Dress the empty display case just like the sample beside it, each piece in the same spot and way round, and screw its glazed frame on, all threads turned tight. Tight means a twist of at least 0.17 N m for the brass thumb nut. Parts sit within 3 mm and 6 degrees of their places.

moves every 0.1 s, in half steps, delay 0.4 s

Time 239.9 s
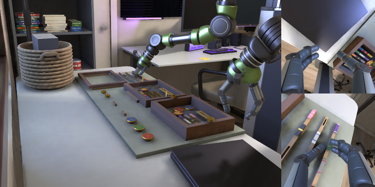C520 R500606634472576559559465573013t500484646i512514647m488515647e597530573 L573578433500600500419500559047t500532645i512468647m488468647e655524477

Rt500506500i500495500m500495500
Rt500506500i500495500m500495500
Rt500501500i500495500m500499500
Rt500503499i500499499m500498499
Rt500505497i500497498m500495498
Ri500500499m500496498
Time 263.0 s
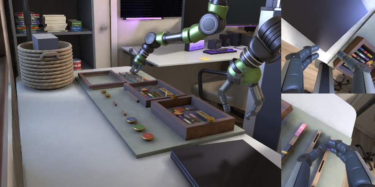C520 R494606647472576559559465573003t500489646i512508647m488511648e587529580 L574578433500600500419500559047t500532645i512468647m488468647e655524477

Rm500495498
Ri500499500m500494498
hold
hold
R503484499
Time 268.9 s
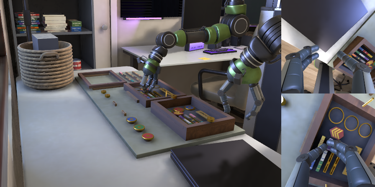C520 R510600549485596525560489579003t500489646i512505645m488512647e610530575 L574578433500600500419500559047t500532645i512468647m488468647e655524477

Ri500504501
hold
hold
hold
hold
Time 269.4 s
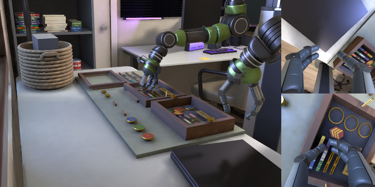C520 R510600549485596525560489579012t500485646i512513646m488514647e610530575 L574578433500600500419500559047t500532645i512468647m488468647e655524477

hold
R504486502
R502472505502500501500
R503458519507500503500
R502450536514498504500
R505452567519498506500
R504460595521498507500
R505476617523498507500
R505488628524496506500
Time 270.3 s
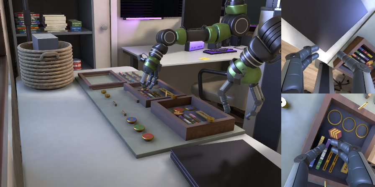C520 R510596550484595527560488579012t500485646i512514646m488514646e612530576 L574578433500600500419500559047t500532645i512468647m488468647e655524477

R506496632524496506500
R506498632524496506500
R506500632523498507500
R506504630523498507500
R505522619523498507500
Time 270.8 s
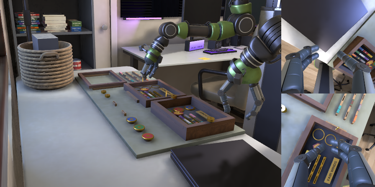C520 R511589572479589540559478578012t500485646i512514646m488514646e619528573 L574578433500600500419500559047t500532645i512468647m488468647e655524477

R505540602521498507500
R503550575517498505500
R503550551514498504500
R501542529
R503532514
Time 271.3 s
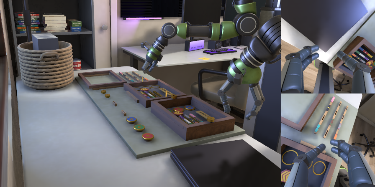C520 R511590597474581552559470575012t500485646i512514646m488514646e621528568 L574578433500600500419500559047t500532645i512468647m488468647e655524477

R502520505502500501500
hold
hold
hold
hold
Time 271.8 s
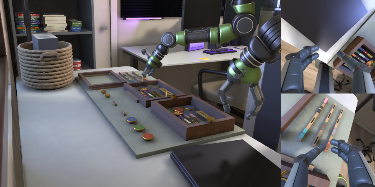C520 R511600608472576559558465573012t500485646i512514646m488514646e618528566 L574578433500600500419500559047t500532645i512468647m488468647e655524477

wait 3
R504510502
R504520502
R504524502
R502522501
hold
hold
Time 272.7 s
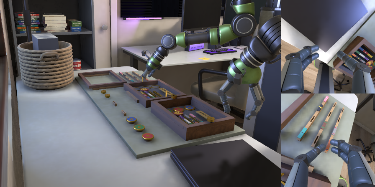C520 R511602608472575559558465573012t500485646i512514646m488514646e617529567 L574578433500600500419500559047t500532645i512468647m488468647e655524477

R502502501
hold
Rt500505500i500496500m500495500
hold
Rt500505500
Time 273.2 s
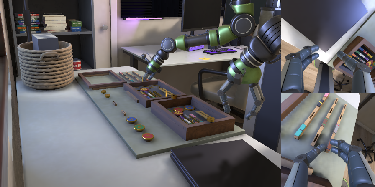C520 R512606608472575559558465573012t500485646i512514646m488514646e617529567 L574578433500600500419500559047t500532645i512468647m488468647e655524477

Rt500505500i500496500m500495500
Rt500501500i500496501m500500499
hold
Ri500495500m500500499
Rt500506498i500499499m500495499
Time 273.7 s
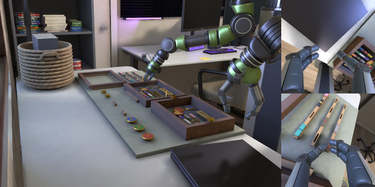C520 R512606608472575559558465573005t500489646i512510646m488511647e616529567 L574578433500600500419500559047t500532645i512468647m488468647e655524477

hold
hold
Ri500500499
Rm500495498
Rt500503499
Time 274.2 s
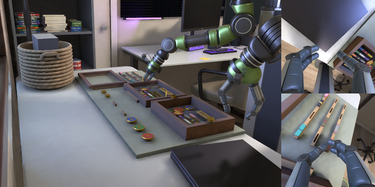C520 R512606608472575559558465573001t500490646i512506647m488511647e617529567 L574578433500600500419500559047t500532645i512468647m488468647e655524477

hold
hold
R501484498
R502468494498500499500
R505444483494502498500
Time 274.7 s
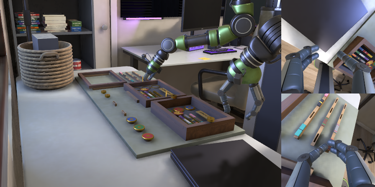C520 R512606608472575559558465573001t500491646i512506645m488511647e616529567 L574578433500600500419500559047t500532645i512468647m488468647e655524477

R507428468488502497500
R510424439484502496500
R515432413481504494500m500494498
R518454388481504494500t500504498i500499500
R522476375481504494500
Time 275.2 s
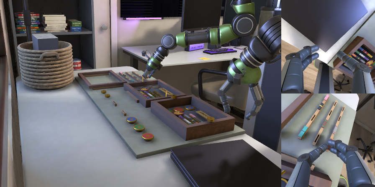C520 R512600606473577558559466573001t500491646i512506645m488511647e618528567 L574578433500600500419500559047t500532645i512468647m488468647e655524477

R522492368483502495500
R520496368483502495500
R521498366483502495500
R521498366483502495500
R521500366480502496500
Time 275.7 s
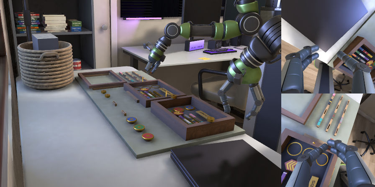C520 R515589585477585548559473576000t500491645i512506645m488511647e624527570 L574578433500600500419500559047t500532645i512468647m488468647e655524477

R520502368480504496500
R521510372480504496500
R519520382481504494500
R516532409483502495500
R512538436484502496500
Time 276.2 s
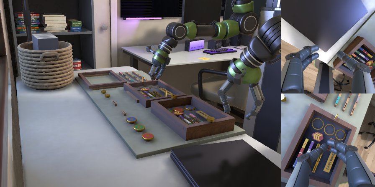C520 R519589557481591538560480578000t500491645i512506645m488511647e622527579 L574578433500600500419500559047t500532645i512468647m488468647e655524477

R508538464
R503530482
R502520494496500498500
hold
hold
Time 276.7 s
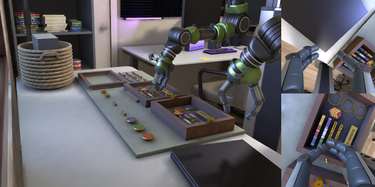C520 R522595536485595527561487578000t500491645i512506645m488511647e614529581 L574578433500600500419500559047t500532645i512468647m488468647e655524477

hold
hold
hold
hold
hold
R502502501502500501500
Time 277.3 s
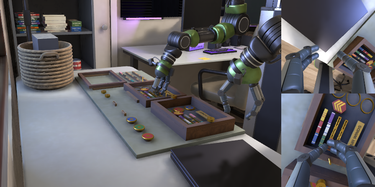C520 R523599534485596525561488578000t500491645i512506645m488511647e613529581 L574578433500600500419500559047t500532645i512468647m488468647e655524477

R502508501504500502500
R502510501
R502510501
hold
hold
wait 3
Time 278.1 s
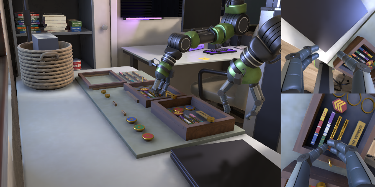C520 R523600534485595527561487578000t500491645i512506645m488511647e612529581 L574578433500600500419500559047t500532645i512468647m488468647e655524477

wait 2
Rt500501500m500496499
R503500503t500501500m500499500
R503498503t500498500i500502500m500502500
Rt500497500i500503500m500503500
Rt500496499i500505500m500504499
R502498501t500496500i500505500m500504500
Rt500496500i500505501m500501500
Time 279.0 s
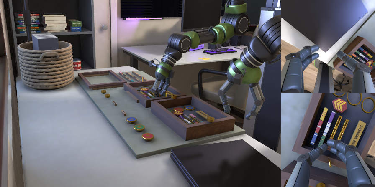C520 R523601534485595527561487578001t500491646i512506645m488512647e612529581 L574578433500600500419500559047t500532645i512468647m488468647e655524477

Ri500504501
Ri500503501
hold
hold
Rm500499500
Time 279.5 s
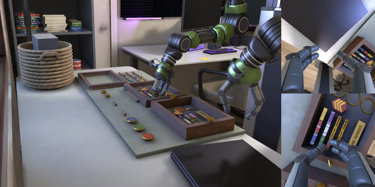C520 R523600534485595527561487578013t500484646i512513646m488515647e613529581 L574578433500600500419500559047t500532645i512468647m488468647e655524477

Ri500501500
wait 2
R501486503
R500472506502500501500
R494454519507500503500
R484444539513498505500
R471450570516498504500
R457464597517498505500
R448480615516498504500
